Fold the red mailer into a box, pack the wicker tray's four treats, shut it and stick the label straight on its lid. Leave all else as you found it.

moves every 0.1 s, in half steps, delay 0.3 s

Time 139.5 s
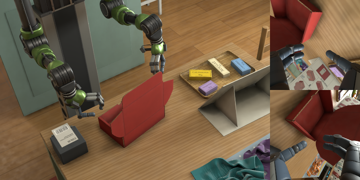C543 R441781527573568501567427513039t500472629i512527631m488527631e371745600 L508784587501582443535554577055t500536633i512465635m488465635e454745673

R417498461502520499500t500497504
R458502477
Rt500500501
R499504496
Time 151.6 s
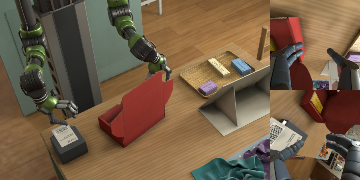C543 R414778514574566486566425497055t500464634i512535635m488535635e369745602 L509793578508599489582500558065t500542645i512460647m488460647e464744653

L589504557500506498500
L591504555500506498500
L593504556500506498500
L594504554
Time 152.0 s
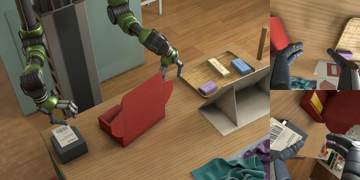C543 R414778514574566486566425497055t500464634i512535635m488535635e369745602 L523793589507599488584500555065t500542645i512460647m488460647e464745658

L596504554500506500500
L598504553500506500500
L601506551500506498500
L603506550502506499500
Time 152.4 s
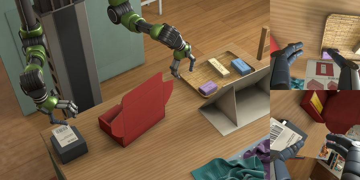C543 R414778514574566486566425497055t500464634i512535635m488535635e369745602 L537793597507599488585500552065t500542645i512460647m488460647e465745659

L607504549500506498500
L610504547500506498500
L612504546500504498500
L613506544500506498500
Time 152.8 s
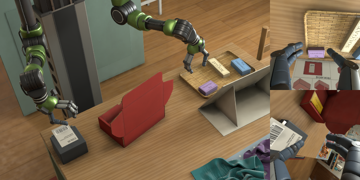C543 R414778514574566486566425497055t500464634i512535635m488535635e369745602 L554793606506599488587501549065t500542645i512460647m488460647e470744657

L617506543
L620506542500506498500
L622504540500506498500
L625504537500506498500
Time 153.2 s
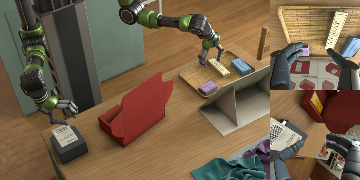C543 R414778514574566486566425497055t500464634i512535635m488535635e369745602 L575794616506599487589500545065t500542645i512460647m488460647e480742654

L627504535500506498500
L630506534
L611504527500504500500
L570504515
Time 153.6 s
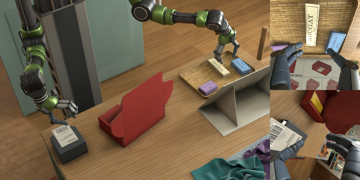C543 R414778514574566486566425497055t500464634i512535635m488535635e369745602 L592794622506599487590500543065t500542645i512460647m488460647e495738651

hold
hold
hold
hold
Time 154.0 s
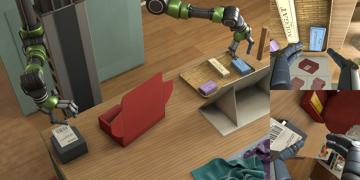C543 R415778514574566486566425497055t500464634i512535635m488535635e369745602 L612795628505599487592501540065t500542645i512460647m488460647e512728650

L503502497
hold
L503520495t500499500i500501500m500501500
L502556492
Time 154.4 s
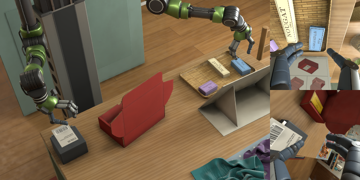C543 R414778514574566486566425497055t500464634i512535635m488535635e369745602 L612794628505599487592500540065t500542645i512460647m488460647e512728650

L502582490
L502584492
L501568494500502498500
L501550496
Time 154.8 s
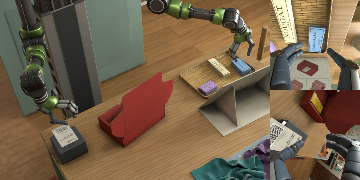C543 R414778514574566486566425497055t500464634i512535635m488535635e369745602 L612799628505599487592500540064t500541645i512460647m488460647e513727650

L501536496
hold
hold
hold
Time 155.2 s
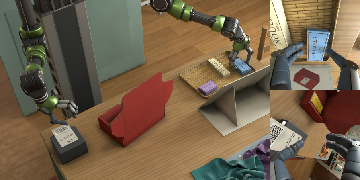C543 R414778514574566486566425497055t500464634i512535635m488535635e369745602 L612809627505599487592500539064t500541645i512460647m488460647e517724648

Lt500495500i500505500m500505500
hold
Lt500495500i500505500m500505500
Lt500495500i500505500m500505500
Lt500501500i500505500m500505500
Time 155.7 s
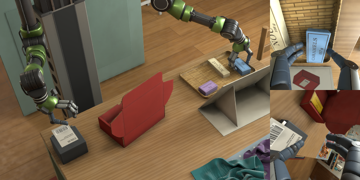C543 R414778514574566486566425497055t500464634i512535635m488535635e369745602 L612811627506599487592500539062t500540645i512461647m488461647e518723648

Li500505500m500505500
Lt500502500i500505500m500505500
Li500506500m500505500
Li500506500m500506500
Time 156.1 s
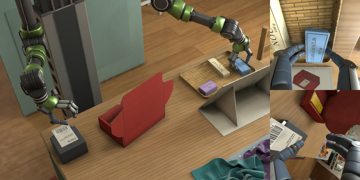C543 R414778514574566486566425497055t500464634i512535635m488535635e369745602 L612811627506599487592500539052t500535646i512467647m488467647e518723648

Lt500495499i500503499m500503499
Lt500489498i500505498m500505498
Lt500484497i500508497m500508497
Li500509498m500509498
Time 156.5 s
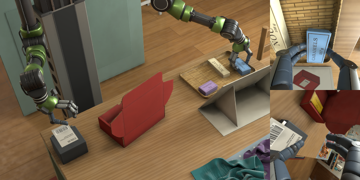C543 R414778514574566486566425497055t500464634i512535635m488535635e369745602 L612811627506599487592500539050t500538646i512471647m488471647e518723648

Li500511498m500511498
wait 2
L503466497
L501432496
L492416492500498500500
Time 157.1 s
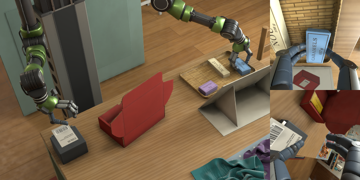C543 R414778514574566486566425497055t500464634i512535635m488535635e369745602 L612811627506599487592500539047t500535645i512471647m488471647e518723648

L475428484500496500500
L451444472500494502500
L428454458500492502500
L406462446500492502500
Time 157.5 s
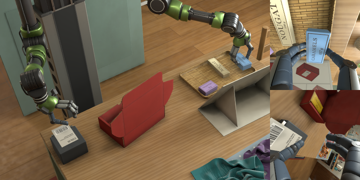C543 R415778514574566486566425497055t500464634i512535635m488535635e369745602 L611801627506599487592500540047t500535645i512471647m488471647e513727649

L391470439500492500500
L384478437498494500500
L382484436498494500500
L383490439498492501500
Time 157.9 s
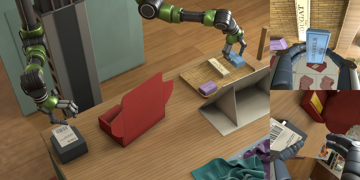C543 R414778514574566486566425497055t500464634i512535635m488535635e369745602 L599792620506599487590500544047t500535645i512471647m488471647e503733649

L387496439500492502500
L389500442500492502500
L388502444500492502500
L384502445498492501500
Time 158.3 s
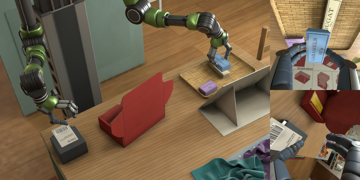C543 R414778514574566486566425497055t500464634i512535635m488535635e369745602 L579789609508599486588500548047t500535645i512471647m488471647e488740650

L382502444498492501500
L377502445498492501500
L377502445498492501500
L376502445498492501500
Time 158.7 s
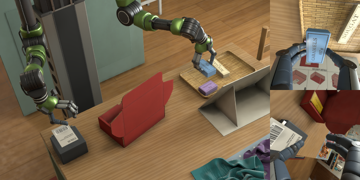C543 R414778514574566486566425497055t500464634i512535635m488535635e369745602 L562789601508599486586500551047t500535645i512471647m488471647e477743652

L376502441498492501500
L379502440500492502500
L379502440500492502500
L381502438498492501500
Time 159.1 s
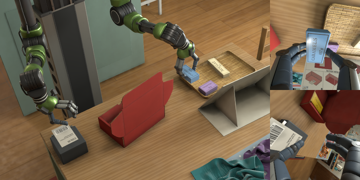C543 R414778514574566486566425497055t500464634i512535635m488535635e369745602 L538788591509598485583501556047t500535645i512471647m488471647e468744655

L382502436496492501500
L383504432492492500500
L385504431488492499500
L388504427486492499500
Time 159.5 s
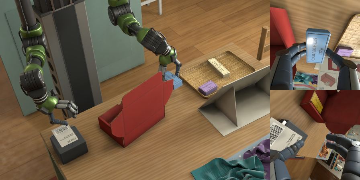C543 R414778514574566486566425497055t500464634i512535635m488535635e369745602 L518788581510598484580501560047t500535645i512471647m488471647e465745655

L393506422484492500500
L400510414484492500500
L409522408485492503500
L431550413495494503500
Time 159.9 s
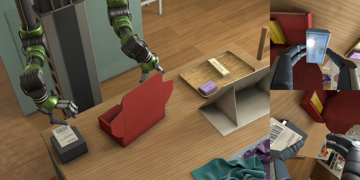C543 R414778514574566486566425497055t500464634i512535635m488535635e369745602 L498788569513597478577504564047t500535645i512471647m488471647e463744652

L453580425509494506500
L477610451519496507500
L492620473525498506500
L500596492523500506500
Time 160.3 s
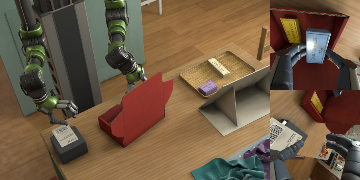C543 R414778514574566486566425496055t500464634i512535635m488535635e369745602 L484793554514595473574508567047t500535645i512471647m488471647e461743643

L503560497519500505500t500490499i500509498m500508498
L502528499t500497500i500503500m500503500
L502512499506500501500t500501500i500499500m500499500
Lt500502500i500498500m500498500
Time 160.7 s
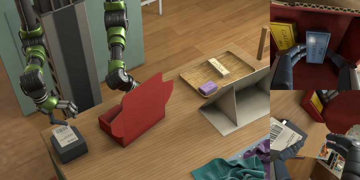C543 R414778514574566486566425496055t500464634i512535635m488535635e369745602 L481810550511598486573502568047t500535645i512471647m488471647e461738629

Lt500503500i500496500m500496500
Lt500504500i500496500m500496500
Lt500506500i500491500m500491500
Lt500503500
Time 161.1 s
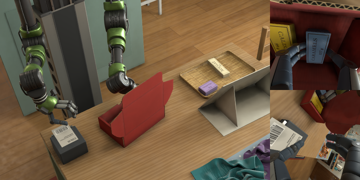C543 R414778514574566486566425497055t500464634i512535635m488535635e369745602 L481812550510599490573500568051t500537645i512470647m488470647e461736625

Lt500500501
Lt500498501
Lt500499500
hold
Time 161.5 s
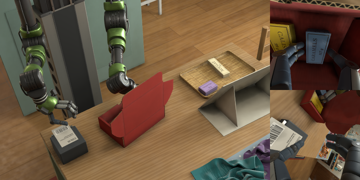C543 R414778514574566486566425496055t500464634i512535635m488535635e369745602 L482812550510599490573500568064t500542645i512462647m488462647e461736625

hold
L500468502484498498500
L500430508470496497500
L504404526462488497500
L513404540464478497500
L528432552469468501500
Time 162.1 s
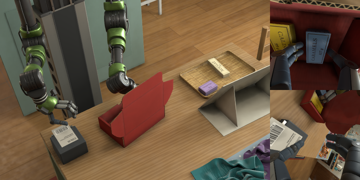C543 R414778514574566486566425496055t500464634i512535635m488535635e369745602 L481811550510599488573501568064t500541645i512460647m488460647e461737626

L544462554475464502500
L555488553480462505500
L560498550482462506500
L562502548485462504500
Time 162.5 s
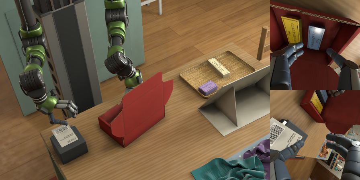C543 R414778514574566486566425497055t500464634i512535635m488535635e369745602 L482796554514595471567513573064t500541645i512460647m488460647e461743643

L564504549485462504500
L566504549485462504500
L569504548485462504500
L573504545488464505500
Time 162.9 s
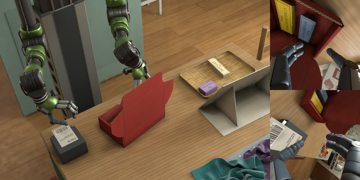C543 R414778514574566486566425496055t500464634i512535635m488535635e369745602 L492793564519590462547525584064t500541645i512460647m488460647e462744653

L576504541492464506500
L581504540494464509500
L583504539496462509500
L588504538496462509500
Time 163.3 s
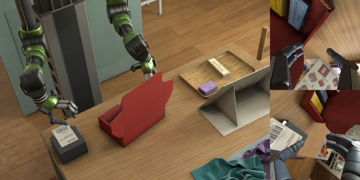C543 R414778514574566486566425497055t500464634i512535635m488535635e369745602 L503793572526588459527534590064t500541645i512460647m488460647e461745660

L592506537496462509500t500499500
L595506533496462509500
L600506531494462509500
L606506528490462506500
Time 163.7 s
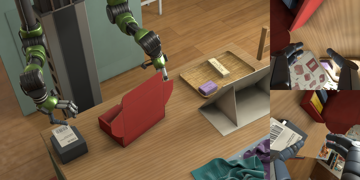C543 R414778514574566486566425497055t500464634i512535635m488535635e369745602 L517793580529588462505538592064t500541645i512460647m488460647e463745659

L611508527489462503500
L616508524490462506500
L620506521492462508500
L628506517493462511500
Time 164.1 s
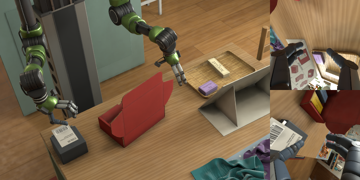C543 R414778514574566486566425497055t500464634i512535635m488535635e369745602 L534793586533588465483542589063t500540645i512460647m488460647e467744655

L626506514494464509500
L593506508495474505500
hold
hold
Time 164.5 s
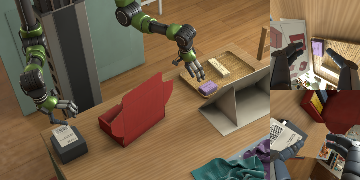C543 R414778514574566486566425497055t500464634i512535635m488535635e369745602 L554794590536587468462545580063t500540645i512460647m488460647e478742649

L502502499
hold
hold
L505516495509500513500i500501500m500501500
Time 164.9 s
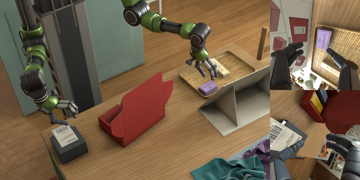C543 R415778514574566486566425497055t500464634i512535635m488535635e369745602 L565795592538588470452546574063t500540645i512460647m488460647e486740646

L505528495517498523500
L508536494523498532500
L508540494523500532500t500499500
L508542494523500534500
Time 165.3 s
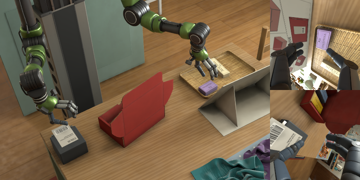C543 R414778514574566486566425497055t500464634i512535635m488535635e369745602 L565795592537588471451545575063t500540645i512460647m488460647e486739645

L507542496523500532500
L505544495520500528500
L505544497516500520500
L503548497509500513500
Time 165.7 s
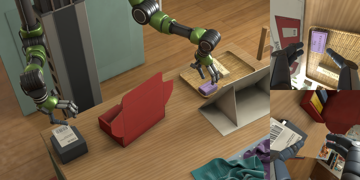C543 R414778514574566486566425497055t500464634i512535635m488535635e369745602 L566800591522596481445528579062t500540645i512461647m488461647e498732636

L503548497
L503536497
L503522497
hold
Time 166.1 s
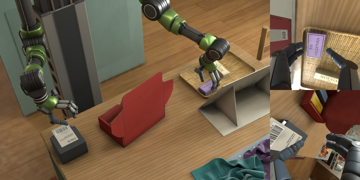C543 R414778514574566486566425497055t500464634i512535635m488535635e369745602 L566808591506600492442510581062t500540645i512461647m488461647e510722628

Lt500496500i500504500m500504500
Lt500495500i500505500m500505500
Lt500495500i500505500m500505500
Lt500495500i500505500m500505500
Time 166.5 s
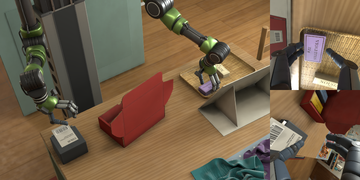C543 R414778514574566486566425497055t500464634i512535635m488535635e369745602 L566812592505600493442509581062t500540645i512461647m488461647e512719626

Lt500495500i500505500m500505500
Lt500495500i500506500m500506500
Lt500499500i500501500m500501500
Lt500495499i500504499m500504499
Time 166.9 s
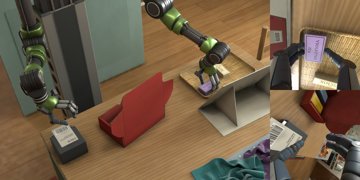C543 R414778514574566486566425497055t500464634i512535635m488535635e369745602 L566812592505600493442509581052t500534645i512466647m488466647e512719626

Lt500490497i500508498m500508498
Lt500486496i500511497m500511497
hold
Lt500487497i500511498m500511498
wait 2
L503496495493500488500
L501484496483500477500
L496472499477500468500
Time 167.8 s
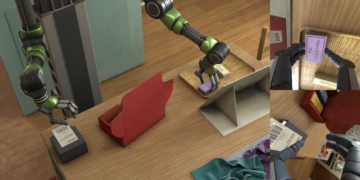C543 R414778514574566486566425497055t500464634i512535635m488535635e369745602 L566812592505600493442509581045t500531645i512469647m488469646e512719626

L496460501474500463500
L492450500474506463500
L484442496477512466500
L456440485484524471500
